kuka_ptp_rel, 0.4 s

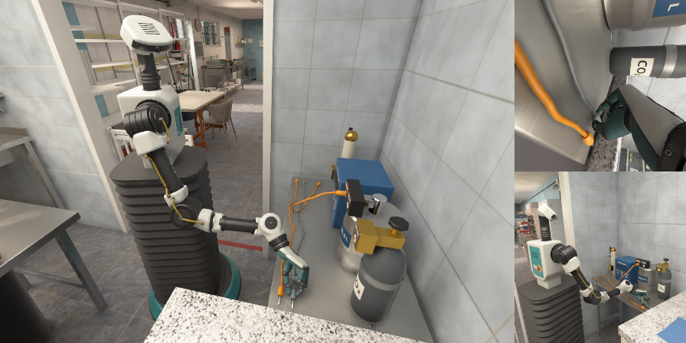R joints 15 15 69 -39 -57 15, 483 -496 17, -20 -69 -70, 96 -27 0, 4, tips 15 33 124, 16 58 125, 6 44 70, -10 40 62, -21 40 55. Torso joints 392. Base. Camera 346 -941 711, 4 87 -49, 100 -6 -1

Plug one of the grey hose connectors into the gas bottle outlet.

PTP_REL {A1 -0.36, A2 2.52, A3 9.59, A4 6.57, A5 -6.31, A6 -7.92}
GRIP(0.0)
SET_middle({middle_x 0.1, middle_y 0.2, middle_z -3.1})
SET_ring({ring_x 0.1, ring_y 0.4, ring_z -3.2})
SET_little({little_x -0.4, little_y 0.3, little_z -2.4})
